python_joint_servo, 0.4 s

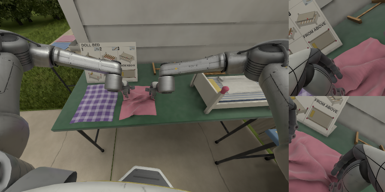R joints 89 39 -95 101 -132 53 -85, 611 8 44, 1 16 -99, 99 16 3, 16, tips 16 34 135, 25 67 135, 6 67 135, -11 67 131. L joints 86 59 -97 113 -134 61 -79, 598 176 49, 4 -8 -100, -99 -15 -2, 19, tips 16 -33 134, 25 -68 135, 6 -67 135, -11 -68 131. Torso joints 632. Base. Head 6 48. Camera 134 9 569, 66 7 -75, 11 -99 0
right.servo_j([1.555, 0.684, -1.660, 1.766, -2.300, 0.927, -1.488])
right.gripper.move(0.016)
right.move_thumb(0.016, 0.034, 0.135)
right.move_index(0.025, 0.067, 0.135)
right.move_middle(0.006, 0.067, 0.135)
right.move_ring(-0.011, 0.067, 0.131)
left.servo_j([1.504, 1.035, -1.693, 1.978, -2.336, 1.061, -1.382])
left.gripper.move(0.019)
left.move_thumb(0.016, -0.033, 0.134)
left.move_index(0.025, -0.068, 0.135)
left.move_middle(0.006, -0.067, 0.135)
left.move_ring(-0.011, -0.068, 0.131)
torso.move(0.632)
base.move(0.000, 0.000, 0.000)
head.move(0.105, 0.837)

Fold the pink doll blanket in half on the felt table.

right.servo_j([1.581, 0.694, -1.652, 1.765, -2.260, 0.928, -1.511])
right.move_thumb(0.015, 0.034, 0.135)
left.servo_j([1.510, 1.043, -1.697, 1.911, -2.306, 1.013, -1.446])
left.gripper.move(0.012)
left.move_thumb(0.016, -0.037, 0.134)
left.move_index(0.025, -0.064, 0.134)
left.move_middle(0.006, -0.065, 0.134)
left.move_ring(-0.012, -0.066, 0.131)
